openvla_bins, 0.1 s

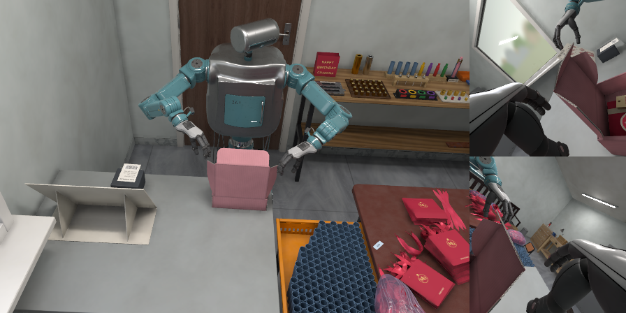R -128 -13 1516, 27 90 34, 58 13 -80, 65, tips 15 7 124, 21 87 126, 4 87 125. L 208 56 1547, -35 83 42, 75 -2 66, 65, tips 15 -7 124, 21 -87 125, 4 -87 125. Base. Camera 2041, 5 -76 -64

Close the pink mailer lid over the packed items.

125 138 134 129 119 124 173 128 128 128 128 128 128 128 128 128 128 128 128 128 128 128 173 128 128 128 128 128 128 128 128 128 128 128 128
